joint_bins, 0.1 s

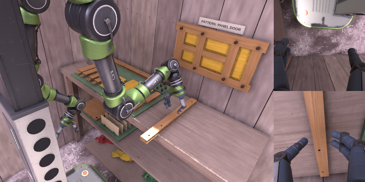R joints 1 9 99 -40 -104 -101, 515 -289 931, 1 3 -100, 1 100 3, 51, tips 0 -35 145, 12 33 146, -12 33 146. L joints 0 -20 68 0 -98 0, 109 220 619, -17 0 -98, -98 0 17, 126, tips 0 75 145, 12 -74 147, -12 -74 147. Torso joints 706. Base. Camera -246 -707 1574, 62 57 -54, 70 -71 5

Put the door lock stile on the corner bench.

128 124 132 129 124 152 104 128 128 128 128 128 128 128 128 128 128 128 128 128 128 128 255 128 128 128 128 128 128 128 128 128 128 128 128 128
